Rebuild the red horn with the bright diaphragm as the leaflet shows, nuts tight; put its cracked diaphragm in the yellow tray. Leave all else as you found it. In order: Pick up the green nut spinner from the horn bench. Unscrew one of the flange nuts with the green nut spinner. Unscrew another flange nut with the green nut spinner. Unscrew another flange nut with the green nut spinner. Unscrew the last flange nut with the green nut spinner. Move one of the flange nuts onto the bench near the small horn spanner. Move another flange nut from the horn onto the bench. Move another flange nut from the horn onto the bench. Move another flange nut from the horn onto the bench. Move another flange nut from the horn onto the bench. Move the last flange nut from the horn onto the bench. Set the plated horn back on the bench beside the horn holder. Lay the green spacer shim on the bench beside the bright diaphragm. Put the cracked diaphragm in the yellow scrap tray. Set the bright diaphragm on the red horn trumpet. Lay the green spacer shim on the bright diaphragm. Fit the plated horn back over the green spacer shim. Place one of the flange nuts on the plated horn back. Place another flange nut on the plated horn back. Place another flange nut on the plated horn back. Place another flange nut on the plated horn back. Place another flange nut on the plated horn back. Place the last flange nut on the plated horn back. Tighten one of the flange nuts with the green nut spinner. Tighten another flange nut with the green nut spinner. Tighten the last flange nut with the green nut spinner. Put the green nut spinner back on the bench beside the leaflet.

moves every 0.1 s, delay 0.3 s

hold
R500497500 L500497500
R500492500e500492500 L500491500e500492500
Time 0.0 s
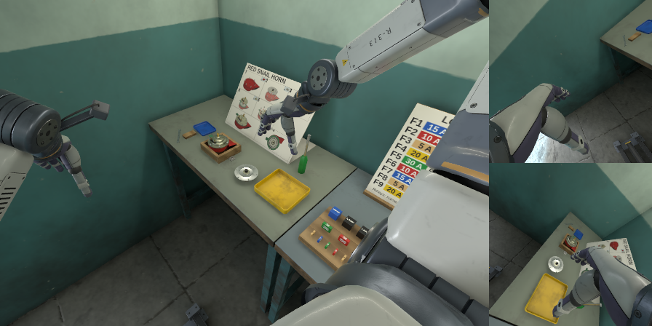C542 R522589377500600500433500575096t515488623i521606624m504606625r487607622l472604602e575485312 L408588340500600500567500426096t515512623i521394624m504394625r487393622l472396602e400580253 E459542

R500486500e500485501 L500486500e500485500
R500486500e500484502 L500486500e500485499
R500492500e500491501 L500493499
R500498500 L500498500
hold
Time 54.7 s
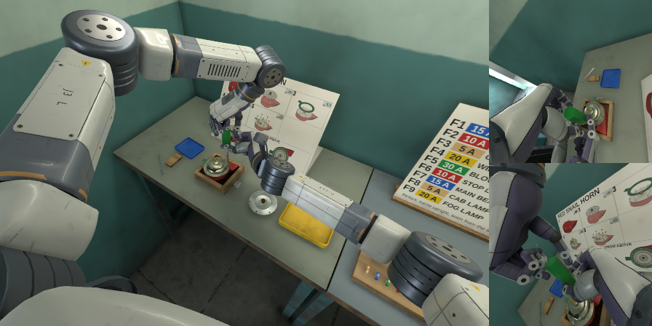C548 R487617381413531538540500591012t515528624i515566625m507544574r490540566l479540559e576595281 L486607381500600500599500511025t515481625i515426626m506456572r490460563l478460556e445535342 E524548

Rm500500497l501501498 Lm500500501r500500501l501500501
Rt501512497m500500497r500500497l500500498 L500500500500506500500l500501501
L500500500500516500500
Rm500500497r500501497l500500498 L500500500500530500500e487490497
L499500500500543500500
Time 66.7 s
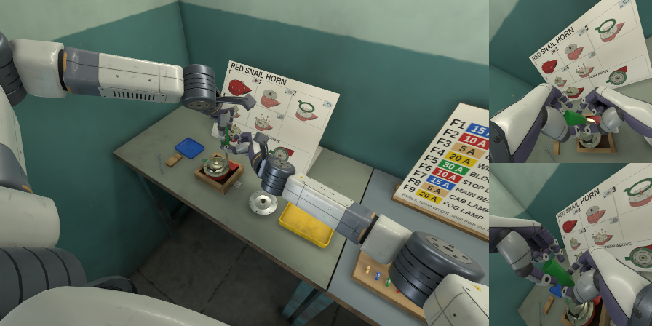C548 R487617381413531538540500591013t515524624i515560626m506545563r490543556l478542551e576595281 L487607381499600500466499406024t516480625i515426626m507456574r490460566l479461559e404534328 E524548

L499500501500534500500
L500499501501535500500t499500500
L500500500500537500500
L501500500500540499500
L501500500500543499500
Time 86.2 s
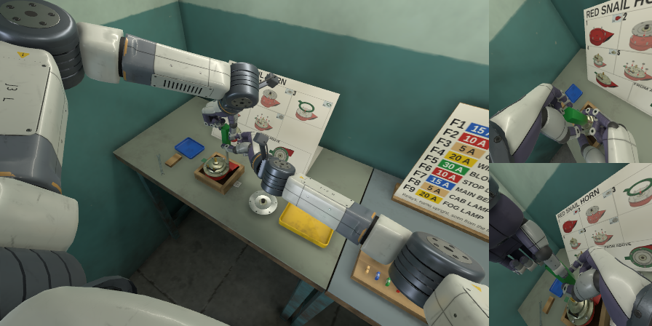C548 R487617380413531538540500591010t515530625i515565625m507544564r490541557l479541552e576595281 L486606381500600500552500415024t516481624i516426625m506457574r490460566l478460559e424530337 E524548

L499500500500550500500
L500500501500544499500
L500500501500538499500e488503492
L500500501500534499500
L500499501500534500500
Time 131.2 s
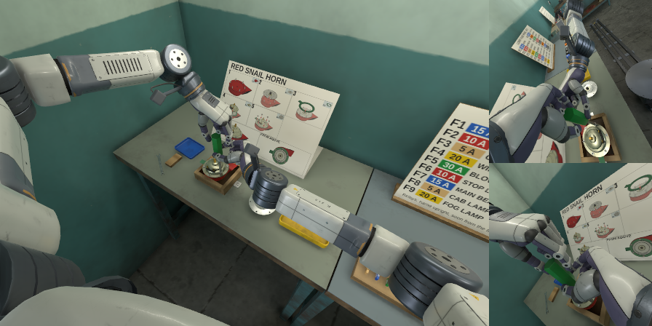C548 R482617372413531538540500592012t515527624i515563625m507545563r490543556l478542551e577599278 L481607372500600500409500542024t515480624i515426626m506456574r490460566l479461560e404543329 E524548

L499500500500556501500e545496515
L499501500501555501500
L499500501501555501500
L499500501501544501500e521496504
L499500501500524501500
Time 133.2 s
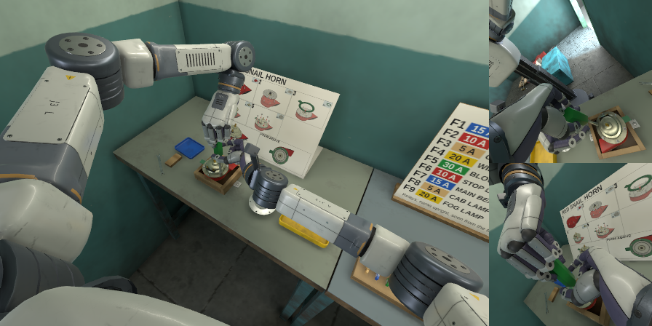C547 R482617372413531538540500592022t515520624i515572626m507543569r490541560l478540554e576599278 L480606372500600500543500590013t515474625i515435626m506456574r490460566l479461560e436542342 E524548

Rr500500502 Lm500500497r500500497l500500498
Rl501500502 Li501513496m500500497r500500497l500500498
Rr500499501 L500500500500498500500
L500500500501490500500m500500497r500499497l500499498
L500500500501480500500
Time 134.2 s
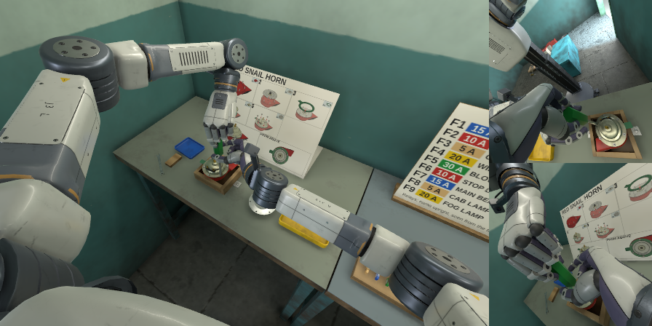C548 R482617372413531538540500592022t515521624i515573626m506543574r490540566l479539560e576599278 L481606372500600500517500599011t515472624i515436625m506456565r491459558l479460552e432543341 E524548

L499500500500445499500e453498479
L500500500500445500500
L500500501501445500500e456496473
L500500500501447499500
L499500499501449499500e468493475
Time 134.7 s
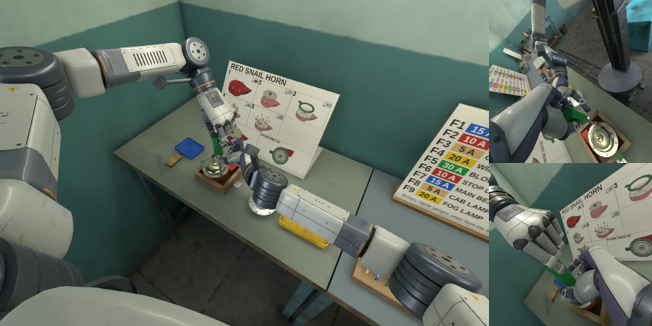C548 R482617372413531538540500592022t515521624i515573626m506543574r490540566l479539560e576599278 L481607372500600500428500569011t515472624i515436625m506455562r490458556l478459551e412544334 E524548

L499500499501454499500
L500500500500459500500
L500500500500463500500
L500500500500463500500
L500500499500464500500e495505496
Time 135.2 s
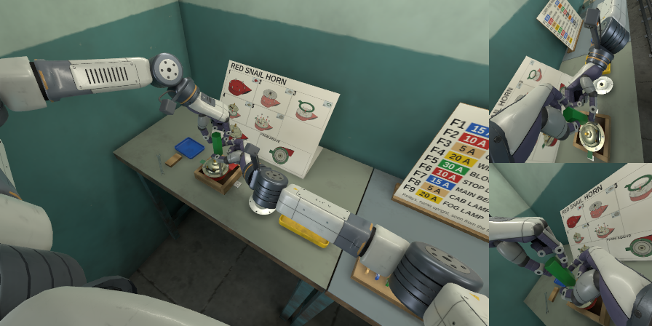C547 R482617372413531538540500592022t515521624i515573626m506543574r490540566l479539560e577599278 L480606373499600500401499485012t515472624i515436625m506455562r490458556l478459551e395541322 E524548

L500500499500464500500
L499500500500461500500e503507504
L500500501501458500500
R500500501 L500500501501455500500
L501499501500451500500
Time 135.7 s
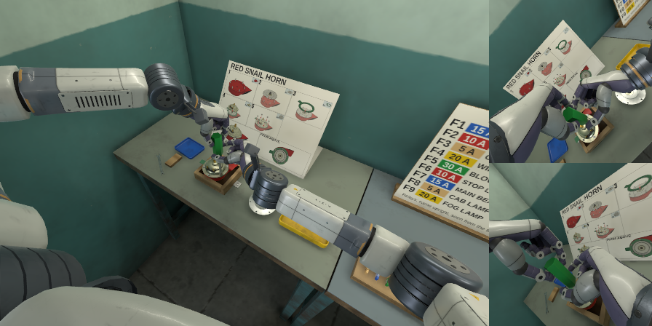C547 R482617372413531538540500592022t515521624i515573626m506543574r490540566l479539560e577599278 L480607372500600499430499429012t515472624i515436625m506455562r490458556l478459551e391542318 E524548

L500500500500447500500e538492528
L500500500500445501500
L500499500500444501500
L501500500500444501500e548497525
L501500499499444501500
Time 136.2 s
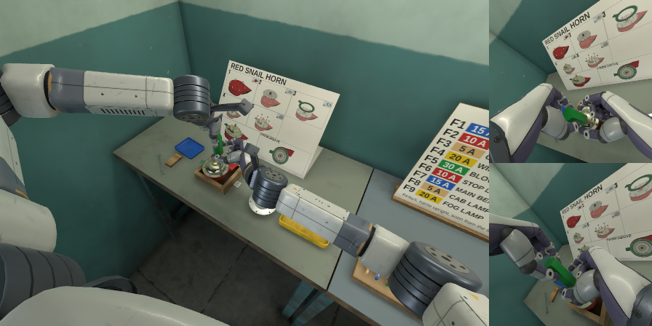C548 R481617372413531538540500592022t515521624i515573626m506543574r490540566l479539560e576599278 L480607372501600500505500400012t515472624i515436625m506455562r490458556l478459551e401541327 E524548

L501500499499444501500e544493516
L501500498499444501500e543480511
L500499499499444501500e542475507
L501499500499451500500e532483504
L501499501500470500500
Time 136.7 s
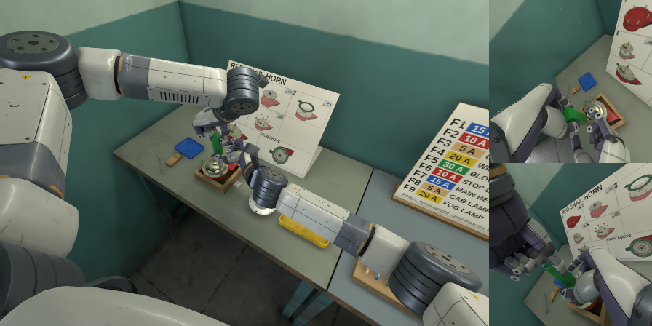C548 R481617372413531538540500592022t515521624i515573626m506543574r490540566l479539560e576599278 L480607372501600500586500448012t515472624i515436625m506455562r490458556l478459551e424539339 E524548

hold
hold
hold
Rt500502500i500497500 Lt501488497i502511497r500499499
Rt500505500i500495500 Lt500495499i501505499
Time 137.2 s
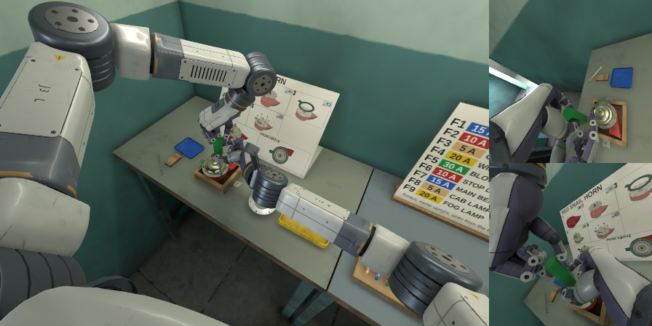C548 R481617372413531538540500592022t515521624i515573626m506543574r490540566l479539560e576599278 L480606372500600500599500512012t515472624i515436625m506455562r490458556l478459551e437533341 E524548

Rt500505500i500494500 Lt500501500i500499500r500501500
Rt500504500i500494500 Lt500503500i500498500r500501500
Rt500504500i500494500 Lt500504500i500496500
Rt500504500i500494500 Lt500508500i500491500m500501504r500500503l500501503
Rt500500499i500498500 Lt501505500i500492500m500501506r500501503
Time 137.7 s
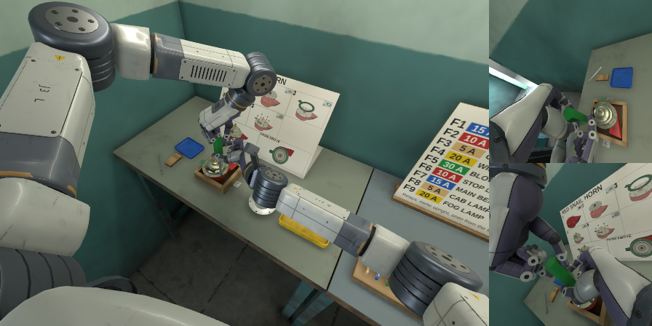C548 R481617372413531538540500592016t515525624i515569626m506543574r490540566l479539560e576599278 L480606372500600500599500511013t515473624i515435625m506455562r490458556l478459551e437533341 E524548

Rt500505499i500494498m500501500l500500499 Li500495500m500500506r500501507l501502506
Rt501510497i501490496m500500497r500500497l500500497 Li500499500m500500506l500501504
Rt501514497i502487496 Lm500500505r500500503
Ri502489497m500500497r500500497l501500497 Lm500501504r500500502l500500502
Ri502489497m500500497r500500497l501501498 Lm500500503r500500502
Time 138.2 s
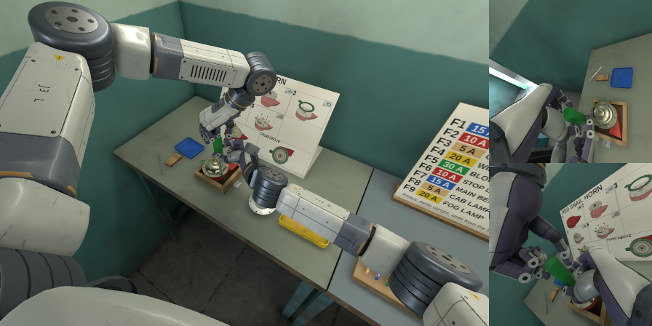C548 R481617372413531538540500592012t515526624i515564626m506543574r490540566l479539559e576599278 L480606372500600500599500511024t515480624i515426625m506456568r490459560l478460554e437533341 E524548

Rm500500497r500500497l501501498 Ll501500502
Ri502488496m500500497r500500497l500500498 L500500500500507500500m500500501r500500502
Rm500500497r500500497l500500498 L500500500500517500500
L500500500500531500500l500500501e488491496
Rm500500497r500501498l500501498 L500500500500544500500
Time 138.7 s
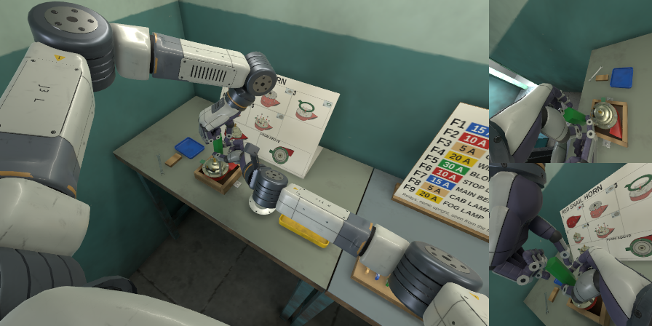C548 R481617372413531538540500592011t515528624i516564625m506544569r490540561l479540555e576599278 L480606372500600500599500511024t515480624i515426625m506456574r490459565l478461558e437533341 E524548

R500500499 L500500500500552500500e472490491
L500500500500555500500
Rm500501498r499501499l500501499 L500500500500555500500
R500499500 L500500500500555500500e451509482
L500500500500555499500
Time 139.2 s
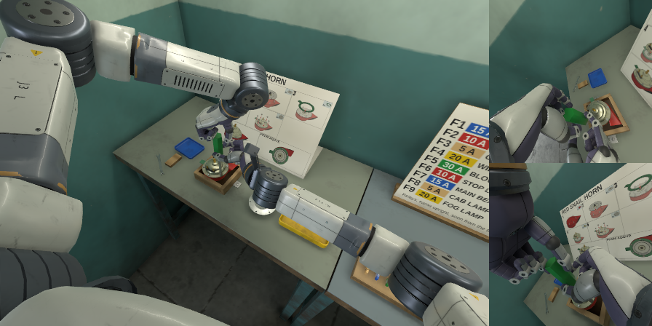C548 R481617372413531538540500592011t515528624i516563625m506544565r490540558l479541552e576599278 L480607372500600500588500453024t516480624i515426625m506456574r490459566l479461560e429529338 E524548

R500500500i501488497r500502499 L500500499500555499500
L500500500500554500500e452520473
L500500500500553500500
L500500501500549499500
L500500501500543499500
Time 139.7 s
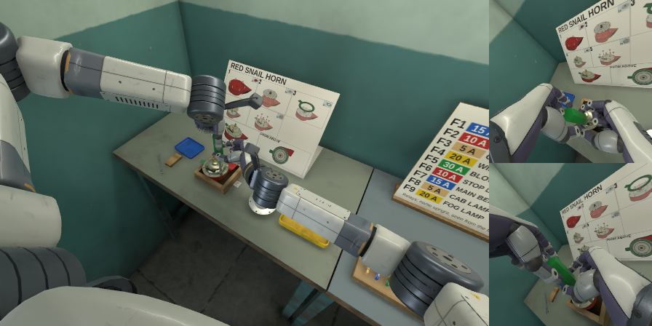C548 R482617372413531538540500592011t515528624i516564625m506545563r490542557l478542551e577599278 L481606372500600500510500400024t516480624i515426625m506456574r490459566l479461560e405533328 E524548

L500500501499539499500
L500501500499537500500
L500500501500536500500
L500500501500536500500
L500500501500537499500
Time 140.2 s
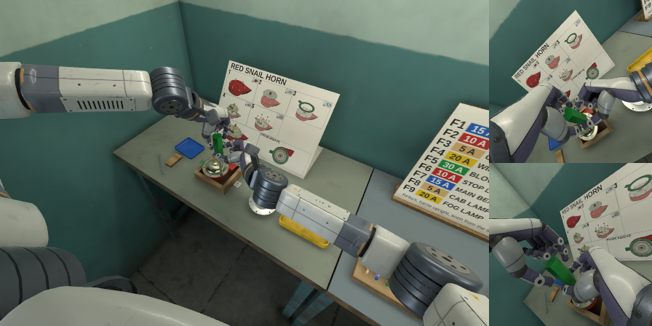C547 R482617372413531538540500592011t515528624i515564625m506545563r490543556l478542551e577599278 L481607372499600500433499426024t516480624i515426625m506456574r490459566l479461560e392539319 E524548

L500500500500539499500
L500500499500541499500
L500500499500546500500e524503520
L500500499500552500500
L501500500500555500500
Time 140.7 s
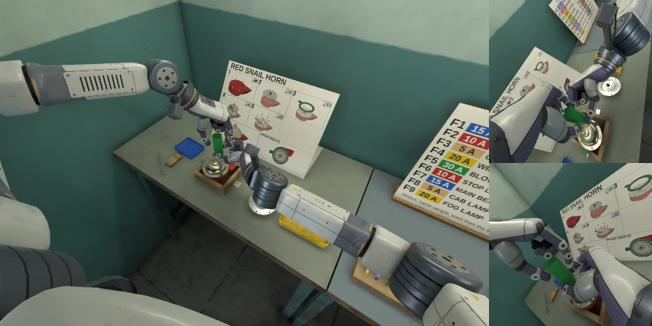C547 R482617372413531538540500592011t515528624i515564625m506545563r490543556l478542551e577599278 L481607372500600500402500482024t516480624i515426625m506456574r490459566l479461560e394542321 E524548

L501500500500556500500e544504527
L500500500500555500500
L500500500500555501500e548497521
L499501500500555501500
L499500501500556501500
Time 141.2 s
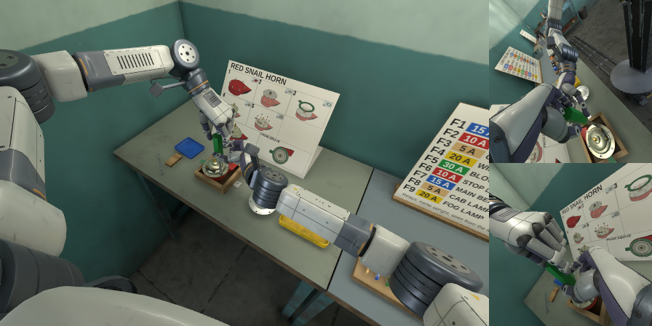C548 R482617372413531538540500592011t515528624i515564625m506545563r490543556l478542551e576599278 L481607372500600500425500566024t516480624i515426625m506456574r490459566l479461560e410544333 E524548

L499500500500555501500e535497509
L499500500501553502500
L499499501501536501500
L499500501501516501500
hold
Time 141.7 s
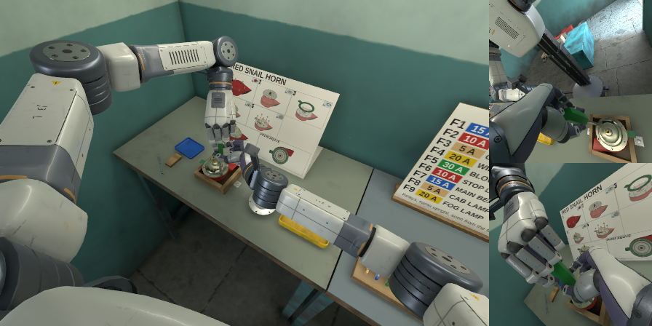C548 R482617372413531538540500592011t515528624i515564625m506545563r490543556l478542551e576599278 L481607371501600499512501599024t516480624i515426625m506456574r490459566l479461560e431544341 E524548

hold
L500500500
Rt501507498i501493498 Lt500495500i500505500
Rt500501500i500499500
Rt500498500i500502500 Li500505500
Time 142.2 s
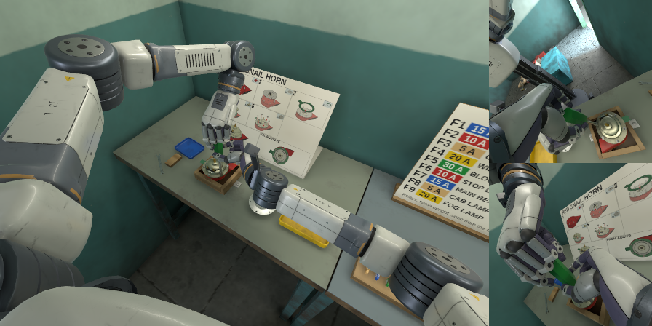C548 R482617372413531538540500592011t515528624i515564625m506545563r490543556l478542551e577599278 L480606372500600500543500590024t516480624i515426625m506456574r490459566l479461560e435543342 E524548

Rt500496500i500504500 Lt500496500i500505500
Rt500493500i500509500m500500502r500499502l500499501 Li500505500
Rm500499505l501498503 Lt499496500i500505500
Rt500497500i500504500m500498507r500498506l501497504 Lt499496500i500506500
Rm500499507r500499504l501499505 Lt500498499i500503499
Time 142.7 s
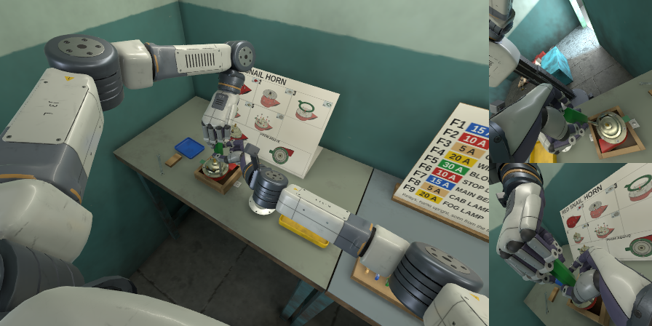C548 R482617372413531538540500592014t515526624i515566626m506545563r490543556l478542551e577599278 L480606372500600500543500590017t516476624i515431626m506457574r490459566l479461560e435543342 E524548

Rm500500506 Lt501493498i501508497m500500498r500500498l500500498
Rr500500502l500500503 Lt502488497i502512496m500500497r500500497l501500497
Rr500500502 Lt501487497m500500497
Rr500500502l500500502 Lt501487497m500500497r500500497l501499497
Rm500500501r500500502 Li501512497m500500497r500500497
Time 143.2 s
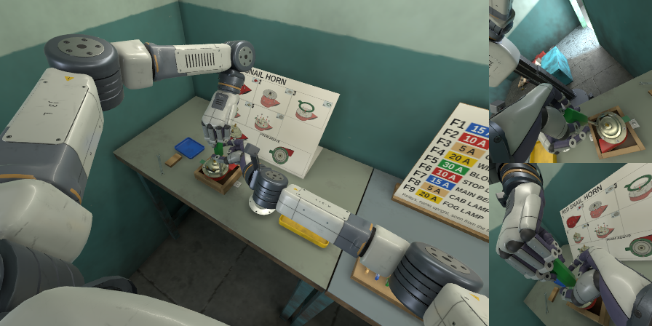C548 R482617372413531538540500592023t515520624i515573626m506543572r490541562l479539557e577599278 L480606372500600500543500590012t515473624i515436625m506456574r490459566l478461559e435543342 E524548

Rr500500502 Lm500500497l500500498
L500500500500495500500m500500497r500500497l500500498
L500500500500486500500e497499500
L500501500500474500500i502512496m500500497r500499497l500499498
L500500500500460500500
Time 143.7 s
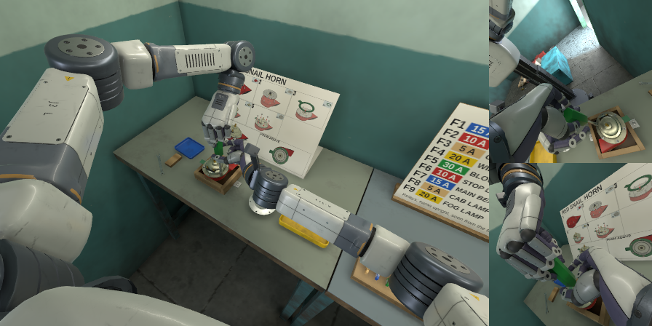C548 R482617372413531538540500592023t515520624i515573626m506543574r490541565l478539559e577599278 L480606372500600500543500590011t515473624i515437625m507456569r490460561l479460555e435543342 E524548

L500500500500450500500m500500497r499499498l500499498e470502492
L499500500500445499500
L500500499500444499500
L500500499500445499500m500499499r500499499l500499499e454499481
L500501500500445500500
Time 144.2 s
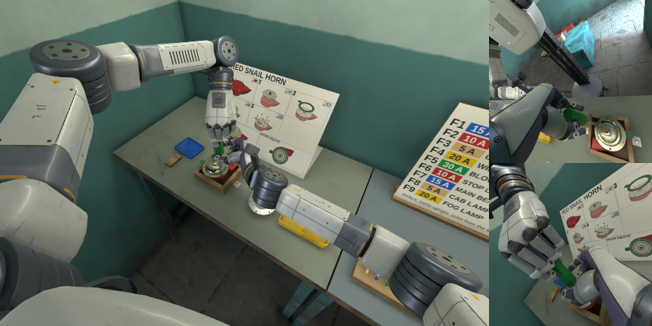C548 R482617372413531538540500592023t515520624i515573626m506543574r490541565l478539559e576599278 L481606372500600500500500600011t515473624i515437625m507456565r490459558l479459553e428544340 E524548

L501500500500444500500
L500500500501445499500e457496472
L500501500501445499500
L501500500501448499500e471490476
L501500500501456499500
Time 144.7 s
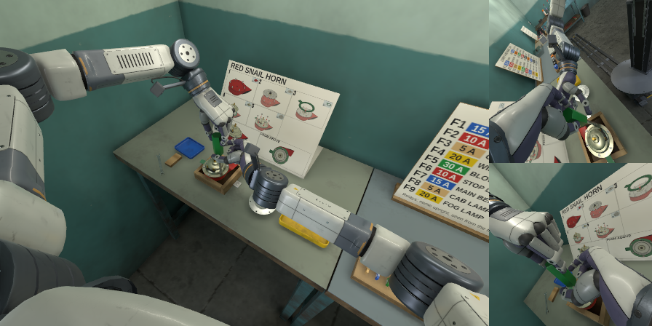C548 R482617372413531538540500592023t515520624i515573626m506543574r490541565l478539559e577599278 L481606372499600500412499547012t515473624i515437625m507455563r490458556l478458551e406543330 E524548

L501501500500462500500
R500500501 L501501500500464500500
L501501501500464500500e496500496
L500500501500464500500e498508499
L499500501500463500500e499512501
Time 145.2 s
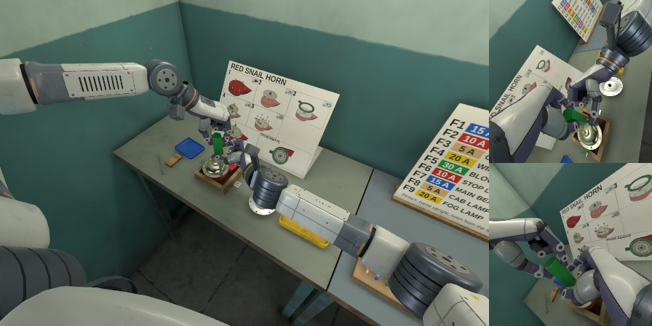C547 R482617372413531538540500592023t515520624i515573626m506543574r490541565l478539559e577599278 L481607372499600500406499465012t515473624i515437625m507455563r490458556l478458551e393540320 E524548

L499500502501460500500t503487497i502511497r500499499
L500500502501457500500
L501500502500453500500
L500500501500448500500e534493526
L500500501500445500500
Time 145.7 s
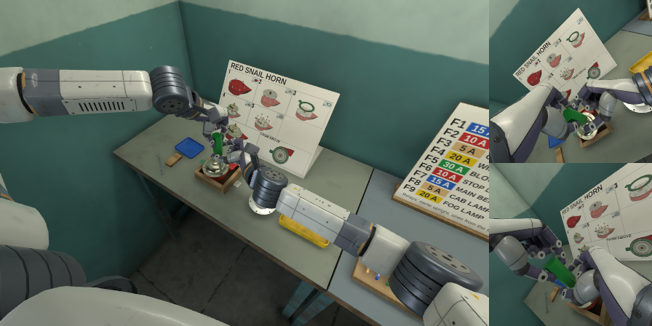C547 R482616372413531538540500592023t515520624i515573626m506543574r490541565l478539559e577599279 L481606372499600500447499415012t515473624i515437625m507455563r490458556l478458551e392542320 E524548

L500500501501444500500
L499501501500444501500e548497526
R500500501 L499500500499444501500
L499500500499445501500e545499518
L500501499499445501500e543487513
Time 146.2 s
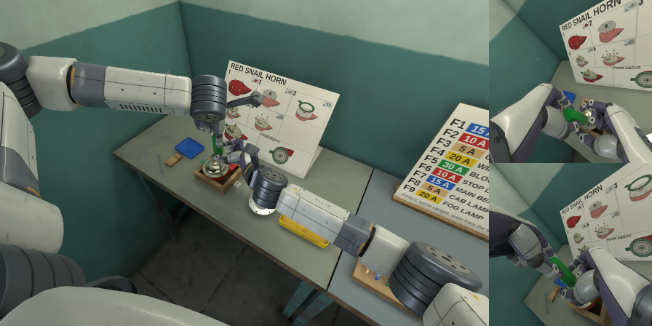C548 R481617372413531538540500592023t515520624i515573626m506543574r490541565l478539559e576599278 L481606373501600500534500406011t516472624i516436625m507455563r490457556l478458551e408541332 E524548

L500501499499445501500e544475509
L499500499499445501500e538480506
L500500500500460500500e524489503
L500500500500481500500
L499500500
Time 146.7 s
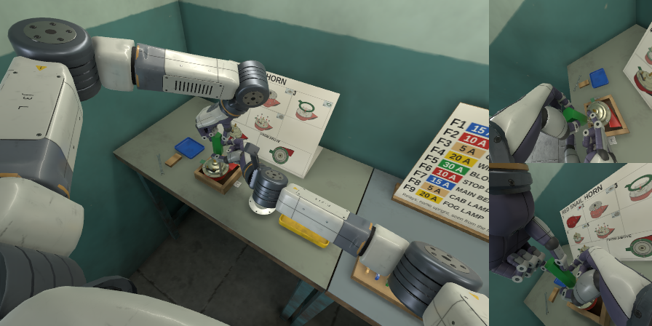C548 R481617372413531538540500592023t515520624i515573626m506543574r490541565l478539559e576599278 L480606372500600500597500476011t516472624i516436625m507455563r490457556l478458551e431535340 E524548

hold
hold
Rt500505500i500494500 Lt501492498i501508498
Lt500498500i500502500
R500500499t500505500i500494500 Lt500502500i500498500
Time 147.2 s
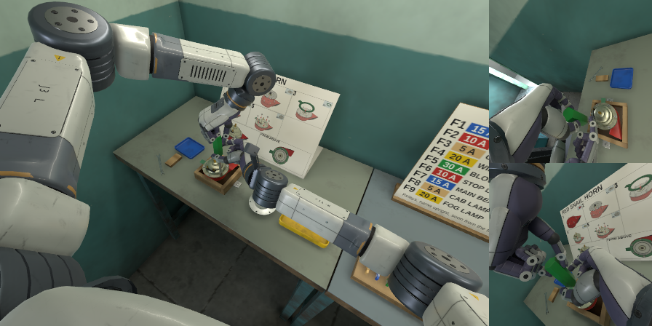C547 R482617372413531538540500592023t515520624i515573626m506543574r490541565l478539559e576599278 L480606372500600500599500512012t516472624i516436625m507455563r490457556l478458551e437533341 E524548

Rt500504500i500494500 Lt500504500i500497500
Rt500504500i500494500 Lt500506500i500493500m500500501r500501501l500500501
Rt500504500i500493499 Lt500507500i500491500m500501505r500502504l500502504
Rt500503499i500495498 Lt499504500i499494500m500502507r500503505l500501503
Rt501508498i501491497m500501498r500500499l500500499 Lm500501507r500501506l500501504
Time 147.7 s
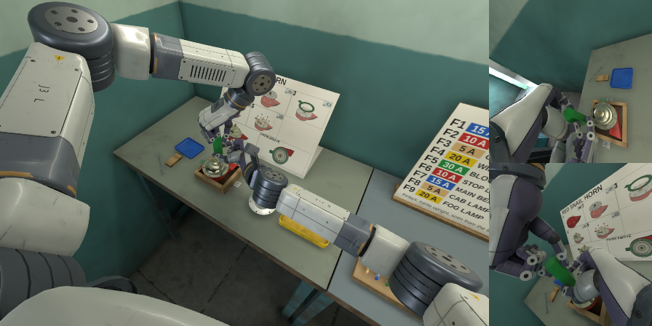C547 R482617372413531538540500592014t515526624i515566626m506543574r490541565l478539559e577599278 L480606372500600500599500511015t516475624i516434626m507455563r490457556l478458551e437533341 E524548

Rt501513496i502488496m500500497r500500497l501500497 Lm499500506
Rt501514496m500500497 Lr500500502l501502504
Ri502487497m500500497r500500497 Lr500500502
Ri502487496m500500497r500500497l501500498 Lm500500501r500500502l501501503
Rt501512497m500500497l500500498 L500500500500503500500r500500502
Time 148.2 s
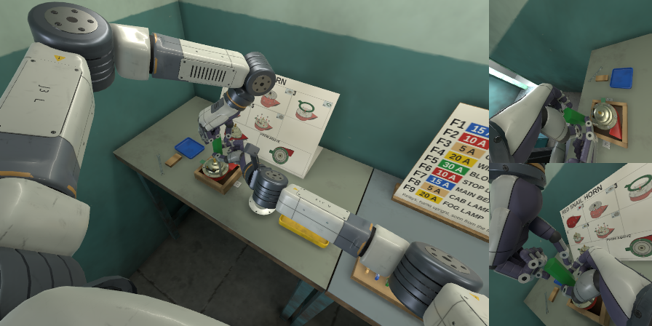C548 R482617372413531538540500592011t515527624i515563625m506544572r490541564l479539558e576599278 L480606372500600500599500511024t515480624i515426626m507457572r490459562l478459555e437533341 E524548

Rm500500497r500500497l500500498 L500500500500511500500r500500502
Rm500500497l500500498 L500500500500523500500
Rm500500497r500501497l500501498 L501500500500539500500e485491495
L501500500500551500500
Rm500500497l500501498 L500500499500556500500e467491489
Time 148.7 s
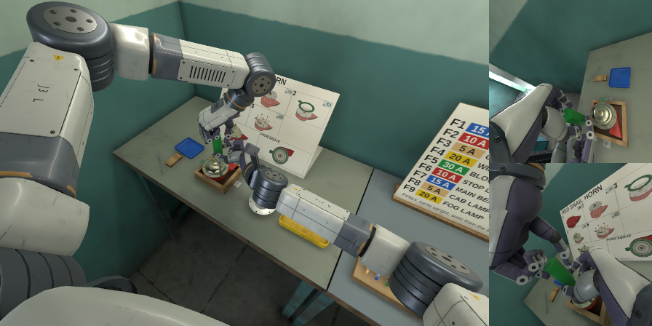C548 R481617372413531538540500592011t515527624i515563625m507544568r490540560l479540555e576599278 L480607372500600500600500505024t515481624i515426626m506457574r490460565l479461559e436532341 E524548

R500500499m500501498r499501499 L500500499500557499500
L500500499500557499500
R500500500 L501500499500557500500e447512479
Rm500501499r500501499l500501499 L501500499500556500500
L501500500500555500500e449522473
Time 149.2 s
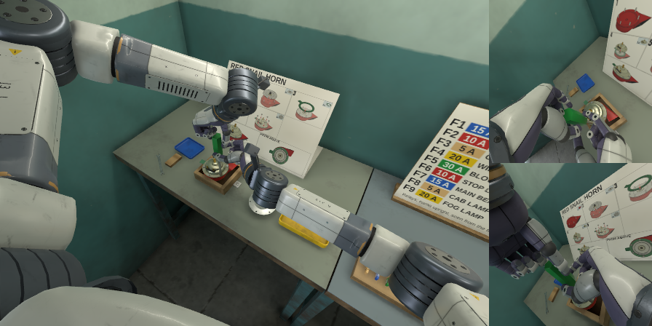C547 R482617372413531538540500592011t515527624i515563625m507544564r490542557l478541552e576599278 L480607372500600500569500428024t515481624i515426626m506457574r490460566l479461559e422529336 E524548

L500500500500553499500
L499500500500550499500
L499500501500545499500
L500500501500540499500
L500500501499537499500
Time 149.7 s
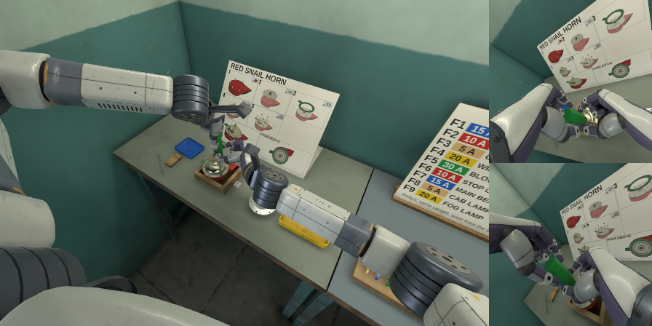C548 R482617372413531538540500592012t515527624i515563625m507545562r490543556l478542551e577599278 L481607372499600500477499403024t515481624i515426626m506457574r490460566l479461559e398537324 E524548

L500500501500536500500
L500500501500536500500
L500500501500536500500e503515505
L500500500500539500500e507522509
L500501499500543500500
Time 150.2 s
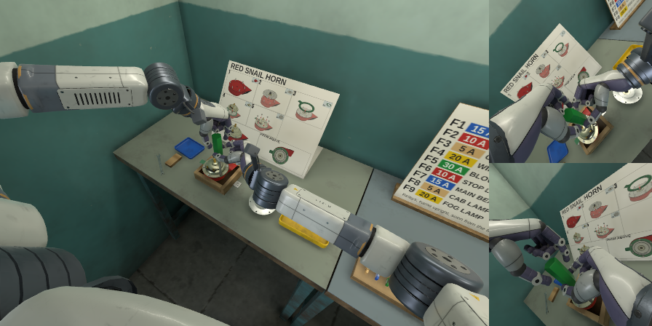C548 R482617372413531538540500592012t515527624i515563625m507545562r490543556l478542551e577599278 L481607372500600500419499442024t515481624i515426626m506457574r490460566l479461559e391540318 E524548

L500500500500548499500
L500500500500552499500
L501500499500555500500
L501500499500557500500
L500500500500551500500
